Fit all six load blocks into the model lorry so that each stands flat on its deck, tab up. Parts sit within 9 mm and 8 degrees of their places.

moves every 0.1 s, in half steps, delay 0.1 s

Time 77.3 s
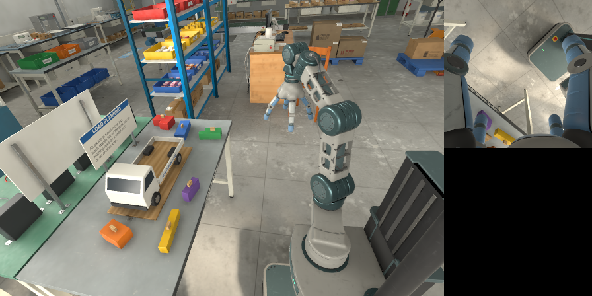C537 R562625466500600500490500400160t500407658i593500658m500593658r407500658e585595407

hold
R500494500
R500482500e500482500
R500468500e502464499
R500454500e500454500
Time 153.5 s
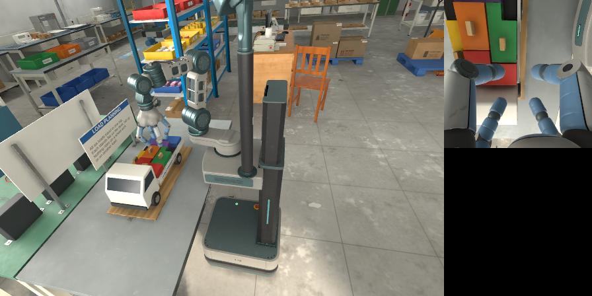C537 R415641461500600500555500417060t500460657i539500658m500540658r461500658e466574511

done
